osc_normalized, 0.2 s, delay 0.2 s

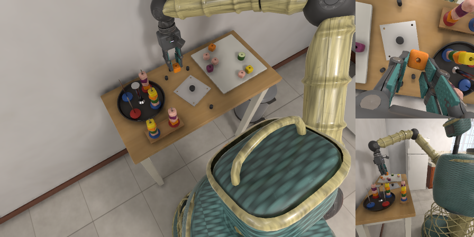R 669 87 183, -21 -5 -98, -24 97 0, 30. Base. Camera 50 148 905, 44 -3 -90, -19 -98 -6

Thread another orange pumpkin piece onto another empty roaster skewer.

[-0.095, 0.214, 0.024, 0.002, 0.001, 0.229, 0.49, 0.000, 0.000, 0.000]
